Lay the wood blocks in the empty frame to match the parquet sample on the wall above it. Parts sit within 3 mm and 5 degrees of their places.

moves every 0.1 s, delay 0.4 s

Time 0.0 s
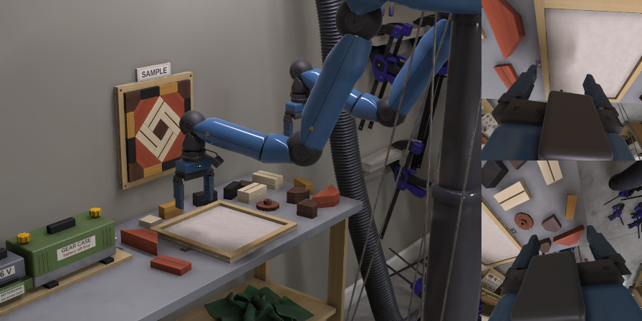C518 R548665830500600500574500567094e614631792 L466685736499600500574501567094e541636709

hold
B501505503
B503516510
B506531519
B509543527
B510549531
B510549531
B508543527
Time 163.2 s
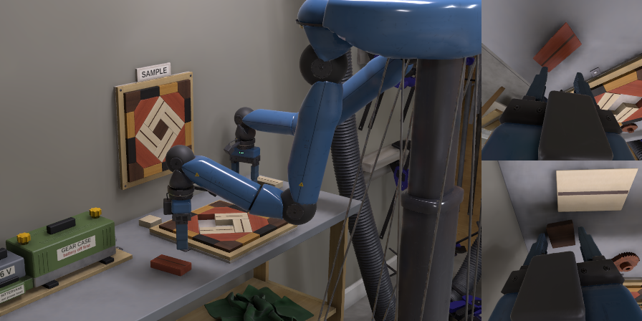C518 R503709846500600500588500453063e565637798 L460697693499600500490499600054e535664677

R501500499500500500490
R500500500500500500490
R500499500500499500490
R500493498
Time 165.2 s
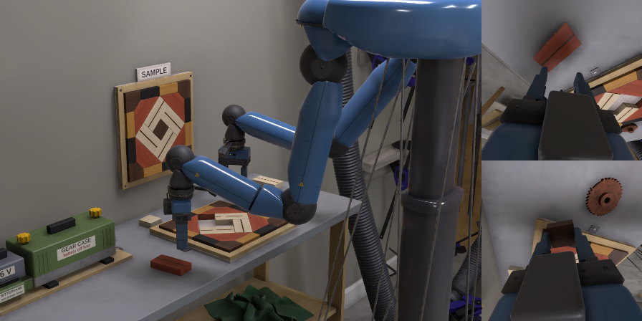C518 R494695792500600500598500482048e569650771 L460697693499600500490500600054e534664677

R492504452500492500500
R493507460499492500500
R494509470499493501500
R497508483499495501500
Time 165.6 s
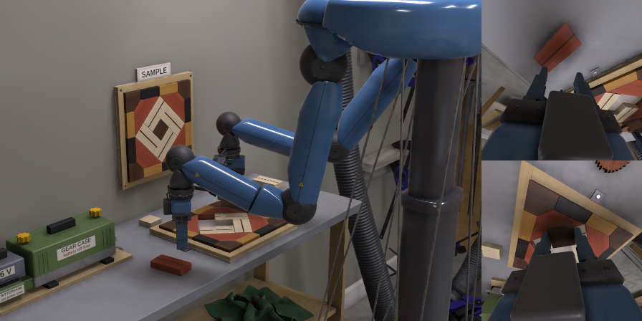C518 R490695772501600500600500494048e568651762 L460697693499600500490499600054e535664677

R499505492
hold
hold
hold
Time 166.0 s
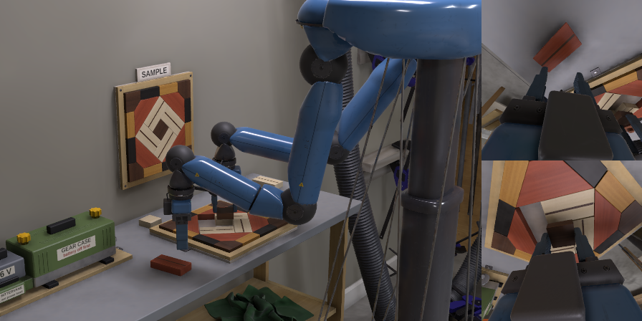C518 R487698751500600500600500507048e566649755 L460697693499600500490499600054e535664677

hold
hold
hold
hold
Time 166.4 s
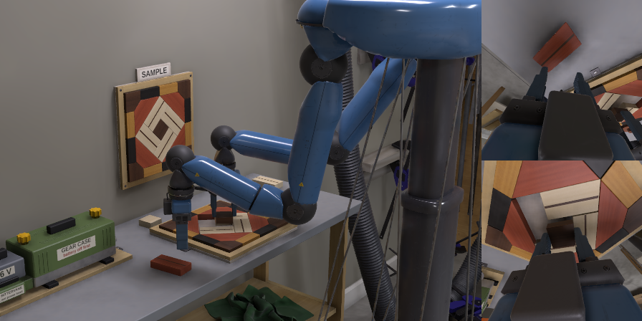C518 R487699749500600500600500509048e566649754 L460697693499600500490499600054e535664677

hold
R500502500
R500504501
R500506501501500499500
R500507500501500497500
R499508500500500496500
R499509500500500495500
R499508500500500495500
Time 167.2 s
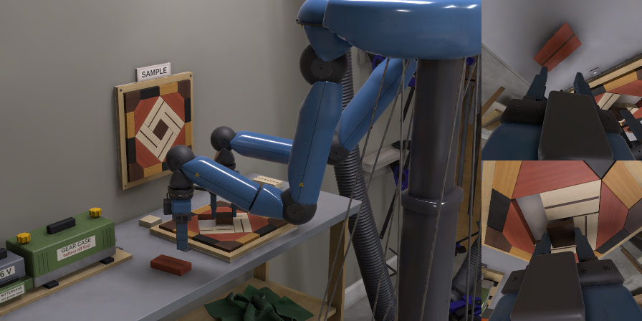C518 R487700749500600500600500509048e566649754 L460697693499600500490499600054e535664677

R500506500500500496510
R500503500500500499506
hold
hold
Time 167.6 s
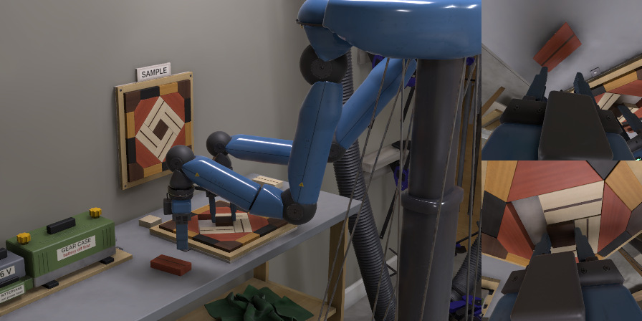C518 R486704749506600500599494509048e563647754 L460697693499600500490499600054e535664677

R501499500
R503500500
R504500500
R503500500
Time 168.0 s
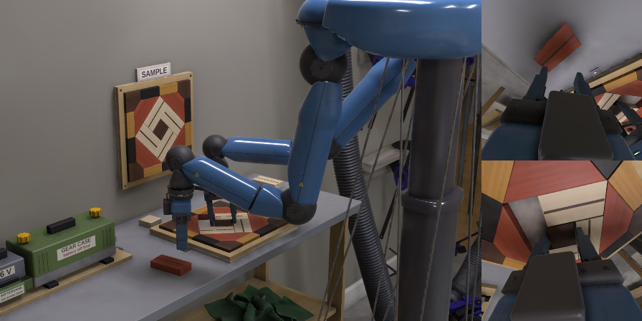C518 R486706749509600501599491509055e561646754 L460697693499600500490499600054e535664677

R501499500
R499498500
R497496500
R498492501500499501500
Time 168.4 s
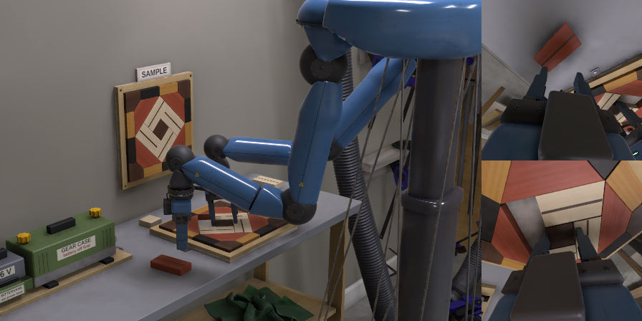C518 R487706749509600501599491509054e562646754 L460697693499600500490499600054e535664677

R500487505500498503500
R505484517500495504500
R510484530500491505508
R514490541499490504500
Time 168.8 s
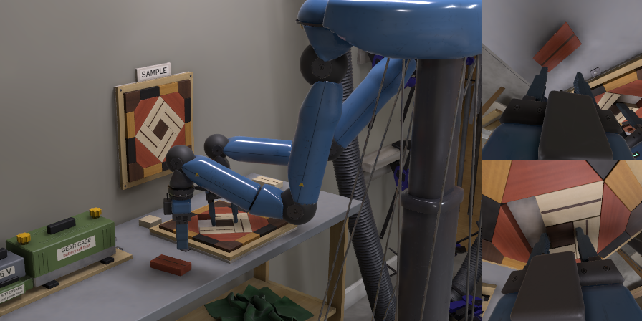C518 R487706749509600501599491509054e561646754 L460697693499600500490499600054e535664677

R517497548499490503500
R518500550500489501500
R518500550501489500500
R517499550501489500500
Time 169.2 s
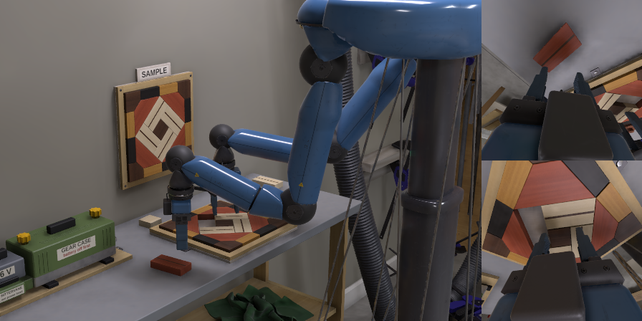C518 R489699757503600501598497517054e566650757 L460697693499600501490499600054e535664677

R518500550500490499500
R518500550500490499500
R518499551500489500500
R518499551501489500500
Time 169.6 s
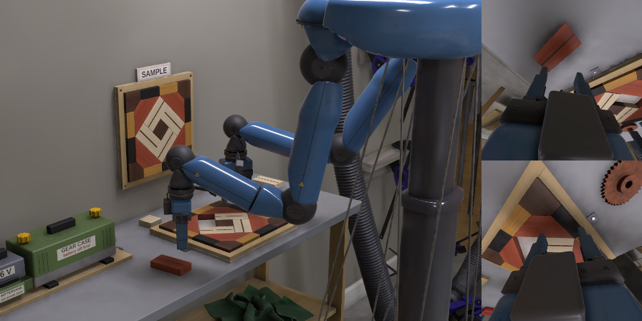C518 R495698776500600500595500531062e574654765 L460697693499600500490499600054e535664677

R518499550501490500500
R518499550500490500500
R518500550500489500500
R518500550501489500500
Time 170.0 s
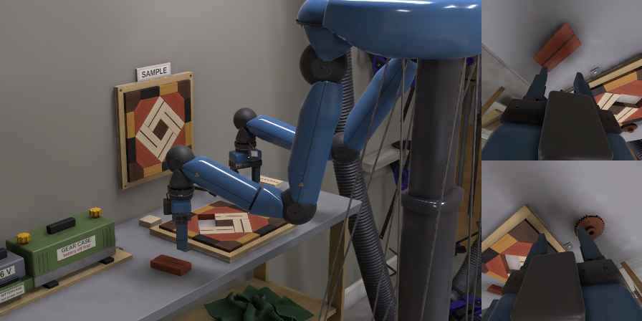C518 R504698801500600500588500548062e577654773 L460697693499600500490499599054e535664677

R518499550501490500500
R518499549500490499500
R517500546500489500500
R513504538501490500500
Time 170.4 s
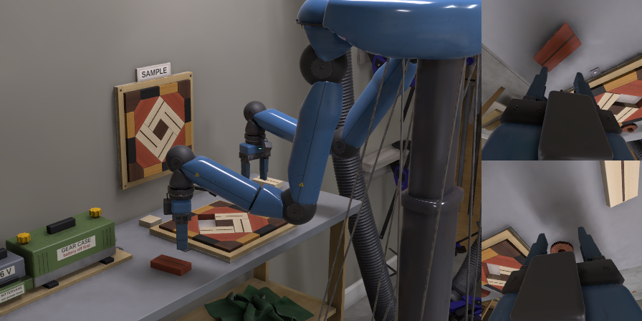C518 R511698820500600500580500559062e578653781 L460697693499600500490499600054e535664677

R510507528501492500500
R506506517501494500500
R503504508
hold
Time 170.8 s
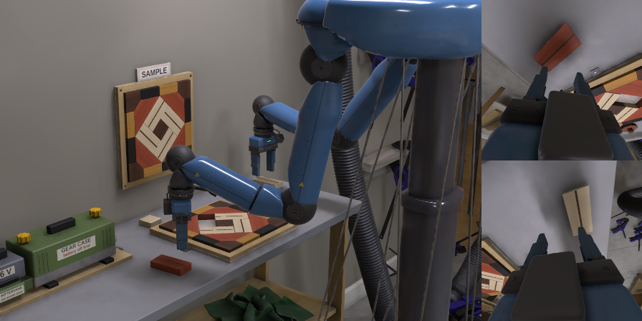C518 R518698842501600500570500572062e578649792 L460697693499600500490499600054e535664677

R500500500500500500500
hold
hold
hold
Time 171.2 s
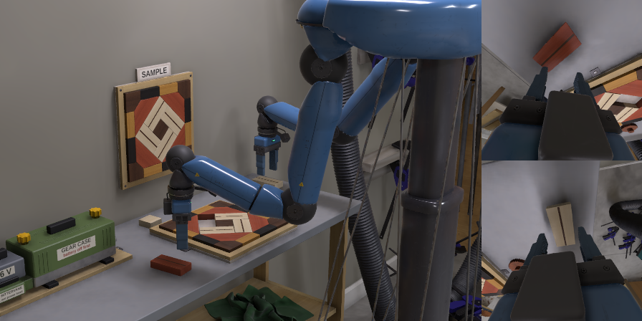C518 R522701853500600500561500579062e578646796 L460697693499600500490499600054e535664677

R501505500
R501510499
R501514499
R501516500
R501513500
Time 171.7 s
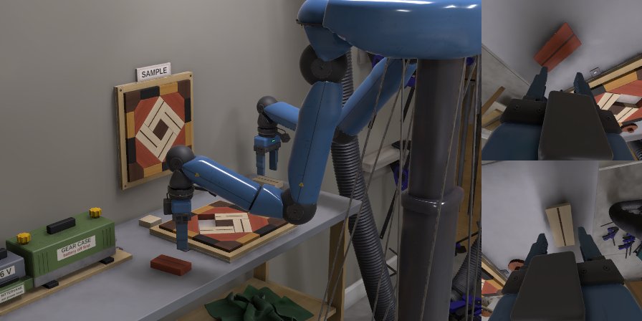C518 R522701853500600500561500579062e578646796 L460697693499600500490499600054e535664677

R500508500
hold
hold
R500499500500500500460
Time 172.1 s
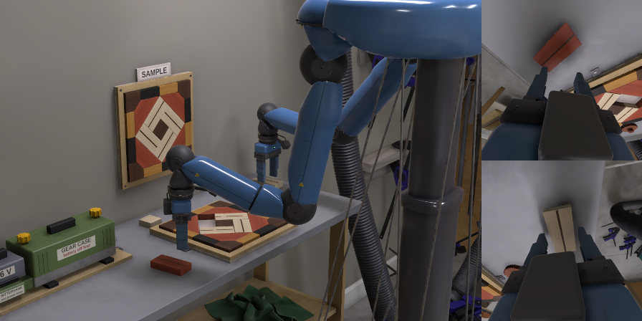C518 R523707853501600500561500579062e578647796 L460697693499600500490499600054e535664677

R500500500500500500460
R500500500500500500460
hold
R500499500500500500460
R500499500500500500490
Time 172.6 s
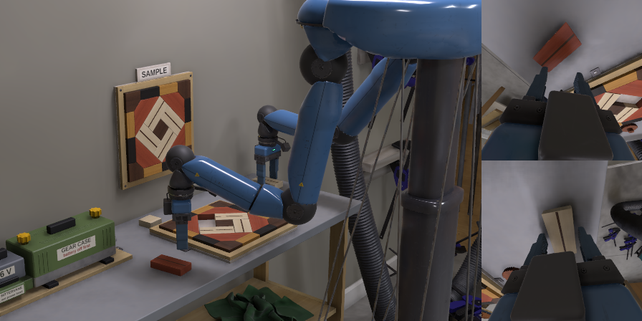C518 R522709853500600500561500579062e578647796 L460697693499600500490499600054e535664677

R500498499500500500490
R500492498500501500490
R498485495500502500500
R492477484500505500500
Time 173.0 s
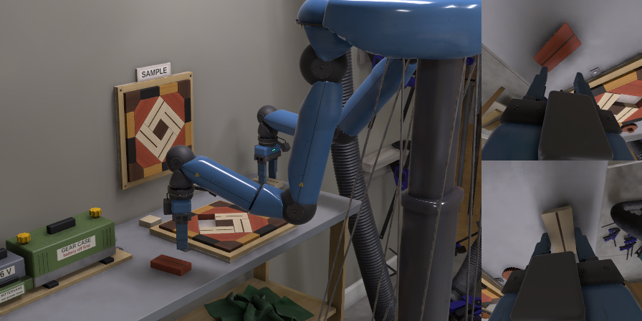C518 R522709853500600500561500579049e578646796 L460697693499600500490499600054e535664677

R486472471500508500500
R481476460500510500500
R478483455500510500500
R476491452499510500500
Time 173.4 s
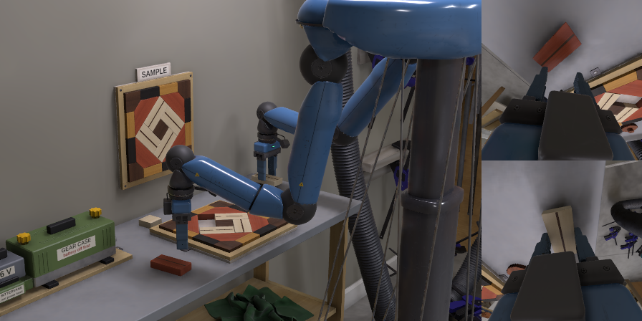C518 R522704852500600500563500578049e578647796 L460697693499600500490500600054e535664677

R476497452499511500500
R476500452500511500500
R476500452500510500500
R476500452499510500500
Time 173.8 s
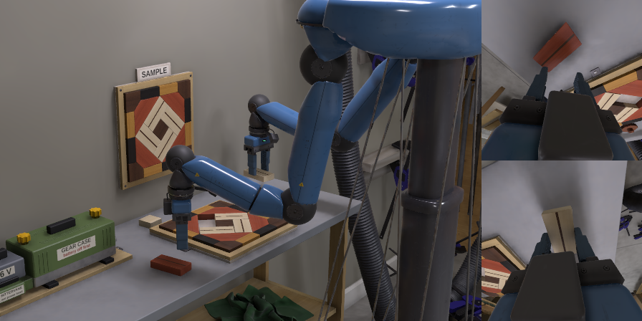C518 R513695834500600501574499567049e577650788 L460697693499600500490499600054e535664677

R476500452499511501500
R476500452500511501500
R477500452500510500500
R476499453500510500500
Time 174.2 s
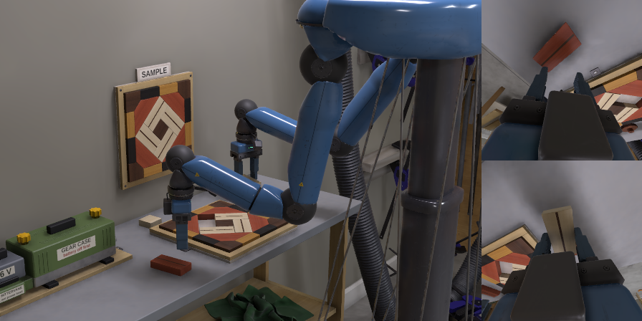C518 R502695812501600501584499555049e573651779 L460697693499600500490500600054e534664677

R476499453500511500500
R476499453499511501500
R476500452499511501500
R477502453500510500500
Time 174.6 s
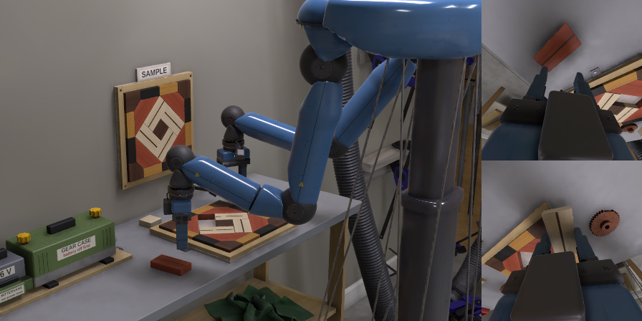C518 R493695794500600501591499542049e569650771 L460697693499600500490500600054e535664677

R478503456500510500500
R482506464500510501500
R486509473499509501500
R492508484499506500500
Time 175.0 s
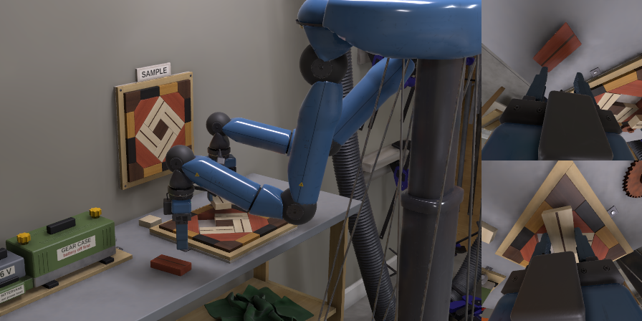C518 R483695773500600500596500526049e561646763 L460697693499600500490500600054e535664677

R497504493
R500502498
R500500500500500501500
hold
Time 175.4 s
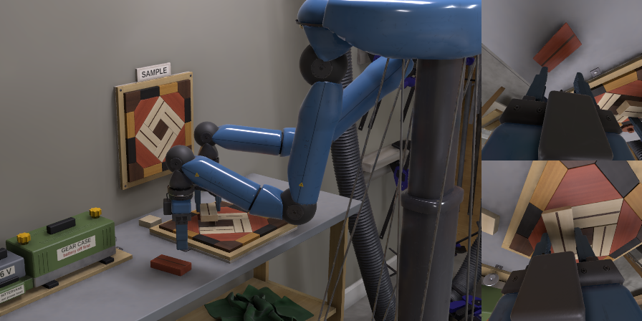C518 R474699755500600500599500511049e554640757 L460697693499600500490499600054e535664677

hold
hold
hold
hold
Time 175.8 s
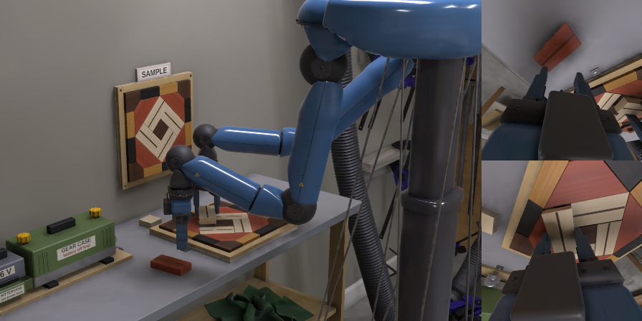C518 R474700754500600500600500509049e554639756 L460697693499600500490499600054e535664677

R500502499
R500504498
R500505499500501500500
R500507500
R500508500500500500500
R500508500
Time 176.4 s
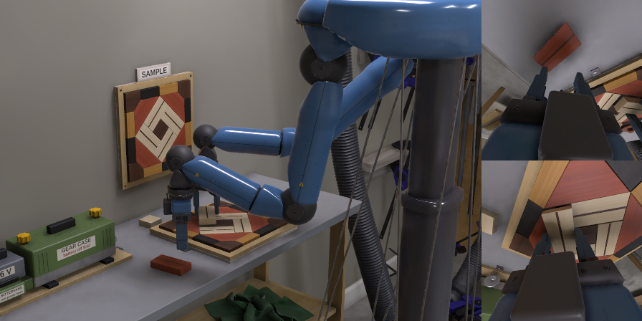C518 R474700754500600500600500510049e554639756 L460697693499600500490499600054e535664677

R500506500
R500504500
hold
R500500500
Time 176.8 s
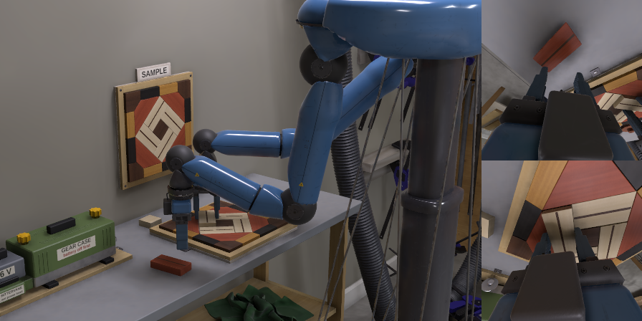C518 R474704754500600500600500509049e553639756 L460697693499600500490499600054e535664677

hold
hold
R500500500500500500510
R500500500500500500508
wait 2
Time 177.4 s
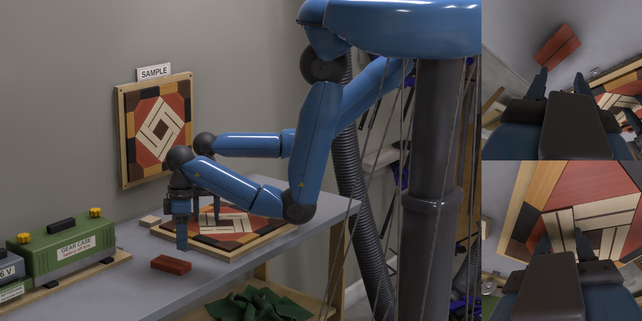C518 R473706754500600500600500509049e553639756 L460697693499600500490499600054e535664677

R501498499
R501491499
R502483498
R505471495
R509461490
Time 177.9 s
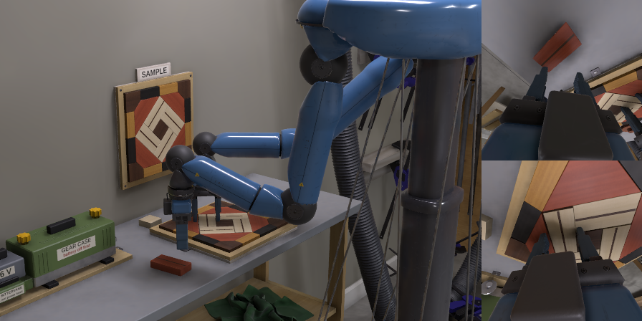C518 R473706754500600500600500509057e553639756 L460697693499600500490499600054e535664677

R512455487
R514454485
R515458483500500502500
R514466483499500505500
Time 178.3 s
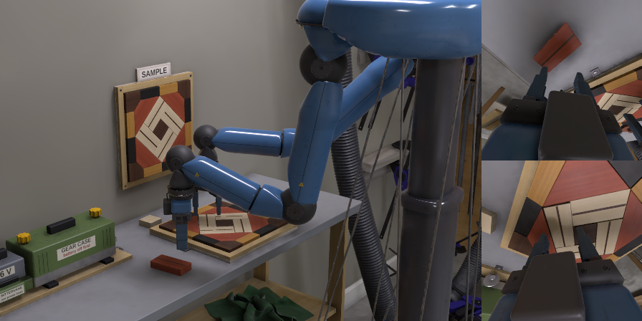C518 R474698753500600500600500509057e555640755 L460697693499600500490499600054e535664677

R513479484499500506500
R512490485499500506500
R510496488499500504500
R508499490499500502500
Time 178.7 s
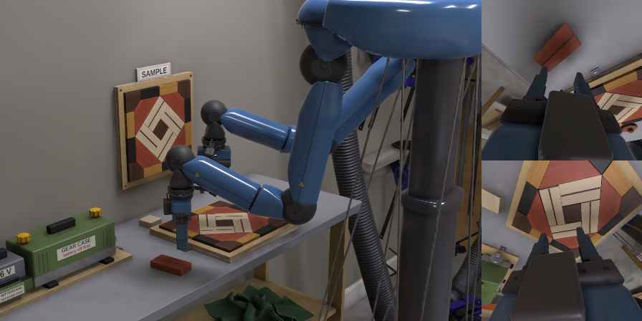C518 R480679746498600500600502509057e558643752 L460697693499600500490499600054e535664677

R505501494500499501500
hold
R500500499500500500500
hold
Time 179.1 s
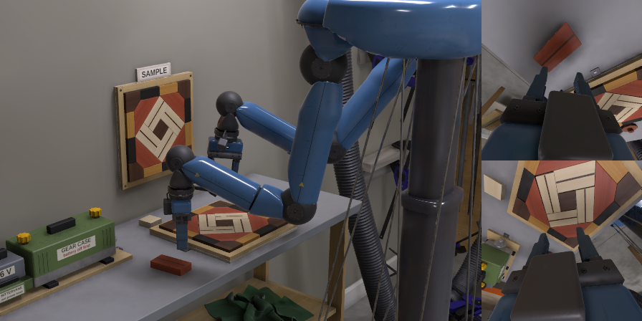C518 R485672740489599499599511509057e564648750 L460697693499600500490499600054e534664677

hold
hold
hold
hold
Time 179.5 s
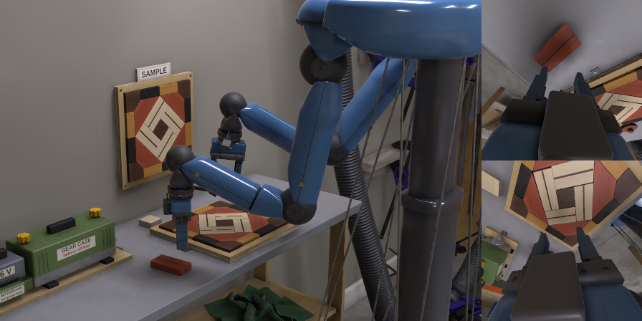C518 R487673739488599498599512509057e565649750 L460697693499600500490499600054e535664677

hold
hold
hold
hold
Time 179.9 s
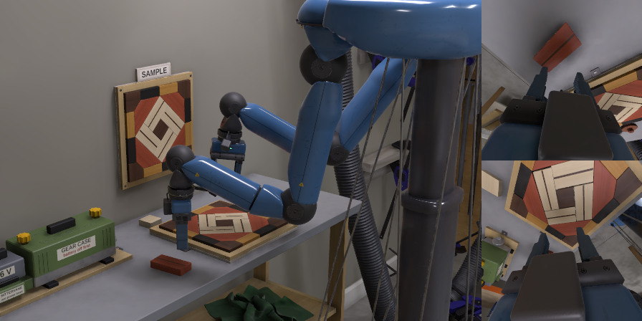C518 R487673738488599498599512509057e565649750 L460697693499600500490499600054e535664677

hold
hold
hold
hold
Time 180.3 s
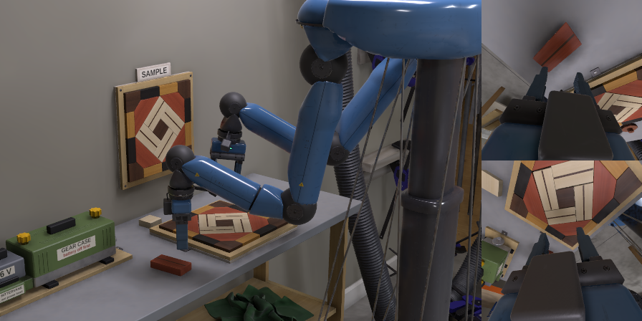C518 R487673738488599498599512509057e565649750 L460697693499600500490499600054e535664677

done
